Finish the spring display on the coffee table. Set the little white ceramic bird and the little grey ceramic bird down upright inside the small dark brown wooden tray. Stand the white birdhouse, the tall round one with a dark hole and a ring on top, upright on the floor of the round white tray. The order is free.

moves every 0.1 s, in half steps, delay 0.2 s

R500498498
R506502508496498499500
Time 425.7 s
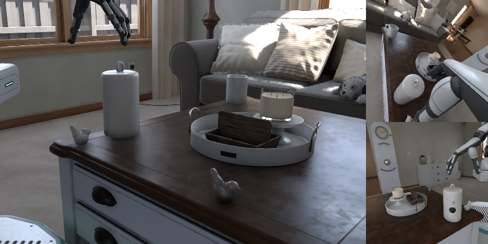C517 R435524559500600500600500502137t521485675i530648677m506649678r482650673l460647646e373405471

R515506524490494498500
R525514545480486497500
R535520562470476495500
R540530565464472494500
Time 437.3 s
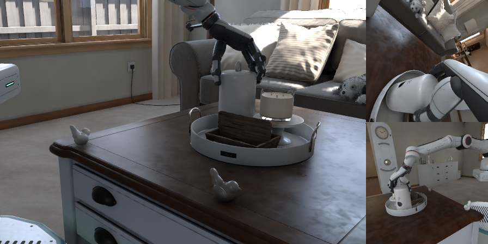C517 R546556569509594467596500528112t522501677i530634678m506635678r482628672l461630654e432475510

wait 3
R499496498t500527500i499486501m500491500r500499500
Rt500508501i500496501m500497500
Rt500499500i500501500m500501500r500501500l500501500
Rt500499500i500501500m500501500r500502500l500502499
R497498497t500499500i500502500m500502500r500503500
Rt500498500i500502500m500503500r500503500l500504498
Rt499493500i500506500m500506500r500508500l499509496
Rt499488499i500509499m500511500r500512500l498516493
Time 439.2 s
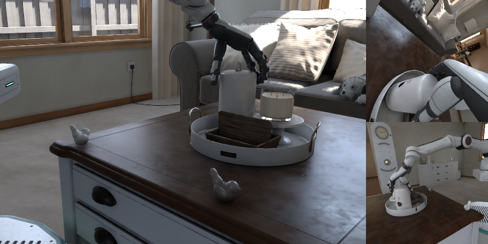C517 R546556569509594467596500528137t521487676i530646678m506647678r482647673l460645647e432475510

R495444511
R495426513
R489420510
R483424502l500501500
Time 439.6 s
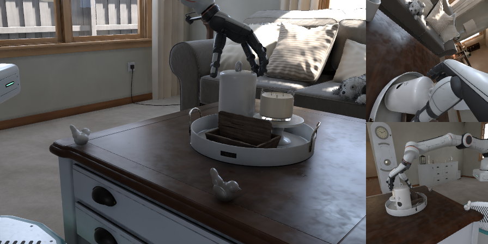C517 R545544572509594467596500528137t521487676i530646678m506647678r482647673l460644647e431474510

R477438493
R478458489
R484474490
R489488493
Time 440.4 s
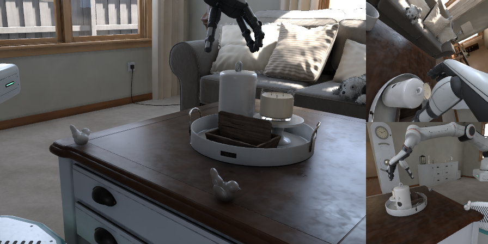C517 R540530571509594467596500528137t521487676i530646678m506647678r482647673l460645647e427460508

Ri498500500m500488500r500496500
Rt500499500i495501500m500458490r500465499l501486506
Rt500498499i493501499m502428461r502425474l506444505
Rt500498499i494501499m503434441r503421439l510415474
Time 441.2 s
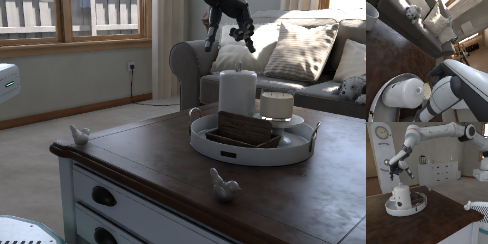C517 R540530571509594467596500528099t521485675i524648677m508563612r485557602l470553596e428460508

R497498495t500508502i497497501r500501494l500501495
R494496482t500512502i499492502r500501494
R489496467500502498500t500512501i499487502
R484496447503506495500t500511500i500486501
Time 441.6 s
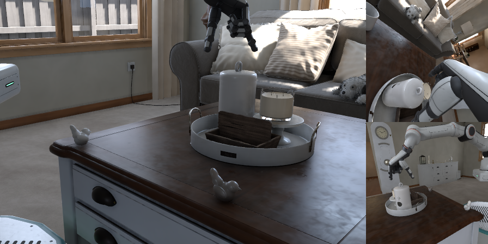C517 R540530569509594467596500528090t522492677i522644677m509562606r486557595l469556585e427458507

R481496432503506495500t500509500i500489500
R479494415504508493500t500510500i500491500
R474498401504512491500t500510500i500490500
R468498392506514491500t500510500i500490500
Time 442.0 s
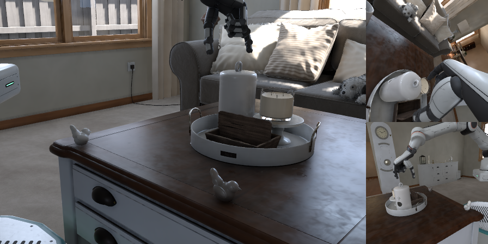C517 R537530555512594469597495523069t522505677i521628678m509562606r486557594l469556585e421440499

R469498388506514491500t500509500i500490500
R470498390504514491500t500509500i500490500
R470500390505516489500t500509500i500489500
R470500390505518489500t500509500i500488500
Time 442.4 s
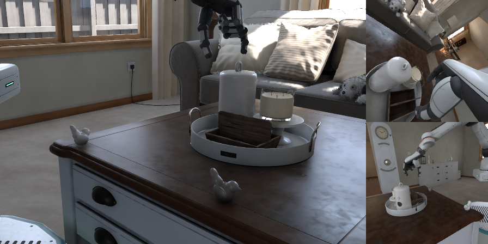C517 R531529535517595472598487514052t522516677i521616679m509562606r486557594l469556585e413425486

R470500390507518489500t500509500i500487500
R470498390507518489500t500510499i500493499
R470498392505518487500t500500499i500496499
R472500393505520487500t501509498i501488497m500500498r500500498l501500498
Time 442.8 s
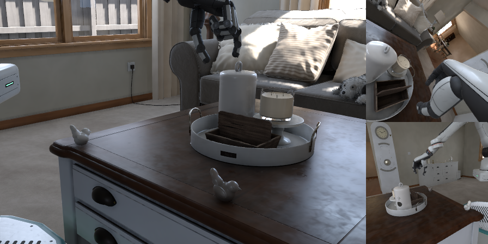C517 R525530512522594476597477501033t522527677i522601679m509561606r486557594l469556585e405416476

R472504391505520487500t500502500i500499500m500501500r500500499l501500500
R472512389505518487500t499503501r500500501
R471524395507518487500t499499501i499503501m500500501r500500501
R473544403507518487500t501513498i501487498m500500497r500501498l500500498
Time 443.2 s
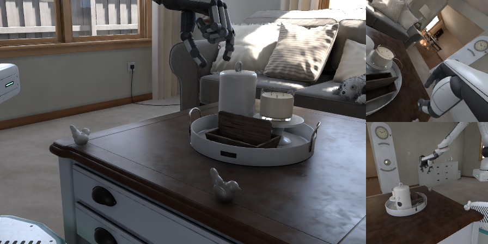C517 R519530488529593477594468487024t522533676i522595677m509562605r486557593l470556584e399411468

R475560412505516489500t500502500i499500500m500499500r500501500l500499500
R479578423505516489500m500500501r500500501l500500501
R483588439505516487500
R486596447505516489500
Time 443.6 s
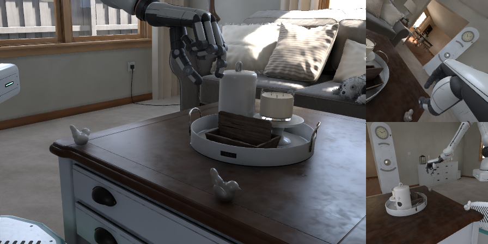C517 R514543466535591479587460472021t521537676i522595678m509561605r486557594l470555584e405413465

R487598452505514489500
R491592459504512491500
R498584467504510493500
R505568477501506494500
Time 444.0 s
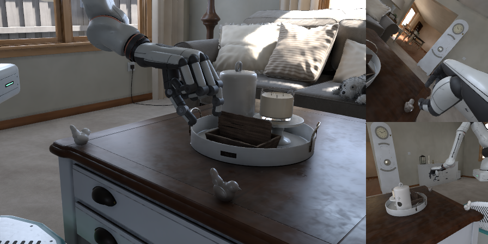C517 R511562457540589479582455463024t521535677i521597678m509562605r486557594l470556585e423425468

R509544486
R508522494
R500506498500502500500
hold
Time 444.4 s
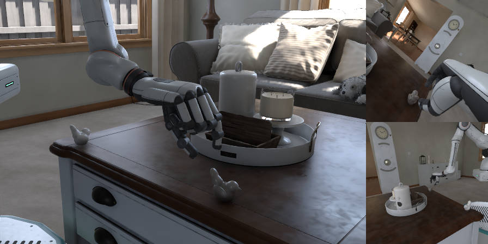C517 R513575452542588478579453460024t521535677i521597678m509562605r486557594l470556585e432435469

hold
hold
hold
R500498500
R502498500
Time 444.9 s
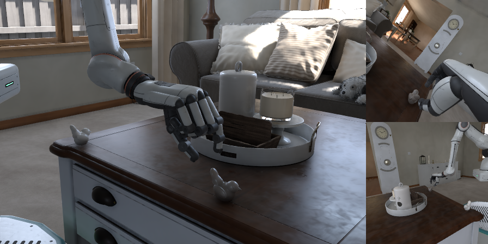C517 R513575452541588478578453459024t521535677i521597678m509562605r486557594l470556585e432435469

hold
hold
R503512497
R509526496
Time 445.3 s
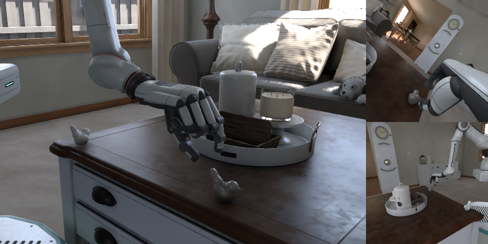C517 R514575452542588478578453459024t521535677i521597678m509562605r486557594l470556585e432435469

R514538493
R516542491
R512538493
R510526494
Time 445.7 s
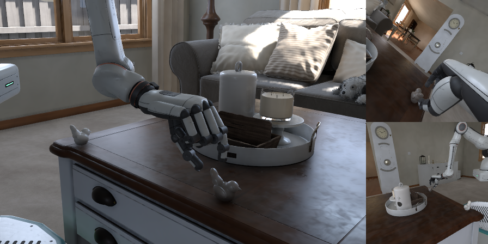C517 R517583451541588478578453459024t521535677i521597678m509562605r486557594l470556585e438442469

R505510497
hold
hold
Rt500503500i500498500
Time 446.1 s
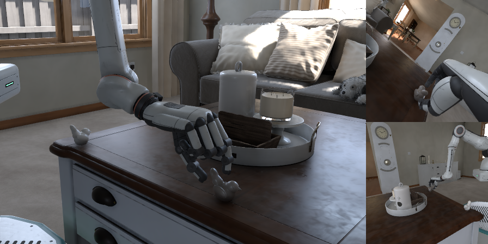C517 R518587451541588478578453459024t521535677i521597678m509562605r486557594l470556585e440446469

Rt500506500i500496500
hold
Rt500505500i500496500
Rt500504500i500496500
Rt500504500i500496500
